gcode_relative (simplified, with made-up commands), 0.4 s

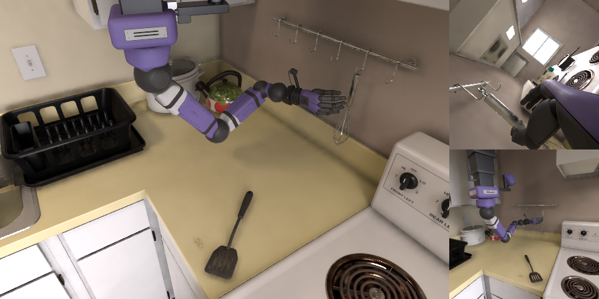R 625 -52 321, 96 -27 9, -28 -96 9, 46, tips 15 17 122, 22 78 124, 4 78 123, -12 78 120, -28 80 106. Base. Camera 10 -922 850, 18 77 -61, 97 -23 -1

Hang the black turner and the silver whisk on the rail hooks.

G91 G1 X-38.8 Y9.0 Z0.6
